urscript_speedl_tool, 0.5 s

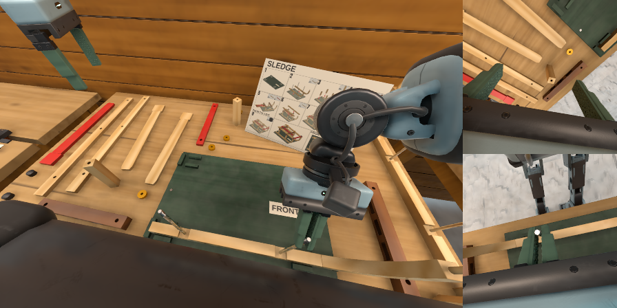R 127 306 49, -11 82 -56, -98 0 19, 7. L -326 162 365, 0 100 -1, 25 -1 -97, 110. Base. Head 10 52. Camera 514, 0 79 61, 100 0 0

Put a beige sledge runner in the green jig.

speedl(in_tool([-0.006, 0.009, 0.006, 0.00, 0.00, 0.00]), a=5) # right
rq_move(198) # right
speedl(in_tool([0.000, 0.000, 0.000, 0.00, 0.00, 0.00]), a=5) # left
rq_move(0) # left
set_base([0.000, 0.000, 0.000])
set_head([0.00, 0.00])
